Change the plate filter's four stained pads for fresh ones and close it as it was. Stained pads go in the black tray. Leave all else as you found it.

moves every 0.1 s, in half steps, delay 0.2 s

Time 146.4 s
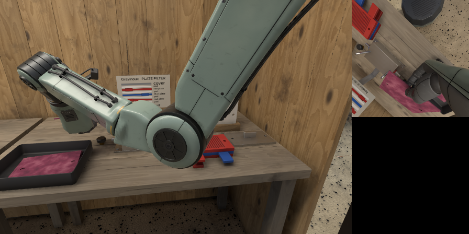C522 R418561402482529594515595474000t520551647i528568650m506568648r484566645e496535324

R397532447480494496500i499479490m500495497r501497499
R413538453486496500500
R426544459494496502500
R448544469496496500500
R472540484
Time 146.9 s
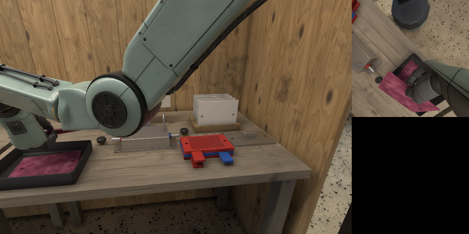C522 R391572388480541589519591463000t521550647i530567649m506568647r484567645e475521325

R490528494498498502500
hold
hold
hold
R500500500
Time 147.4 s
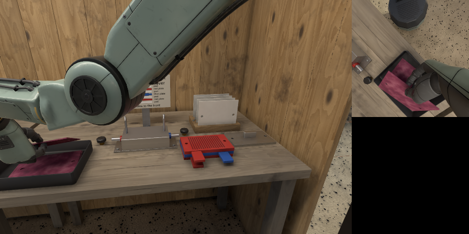C522 R387577386479542588519590462000t521550647i530567649m506568647r484567645e471518324

hold
R500504502500500502500
R502514504498500506500t502530486i496480491
R504526506496498508500
R504528506494498508500
